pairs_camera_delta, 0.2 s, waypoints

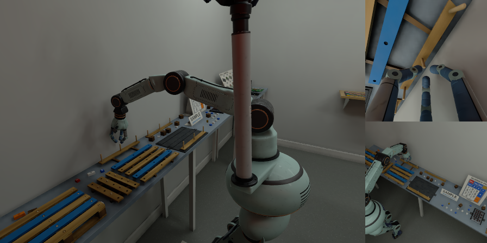R -367 108 1224, -16 88 46, -84 -36 40, 19, tips 0 -18 147, 15 9 147, -15 9 147. Base. Camera 1433, -2 -93 -37

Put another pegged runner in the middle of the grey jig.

position x=+0 y=+17 z=+8 grip=+1 index index_x=+0 index_y=+0 index_z=+0 middle middle_x=+0 middle_y=+0 middle_z=+0
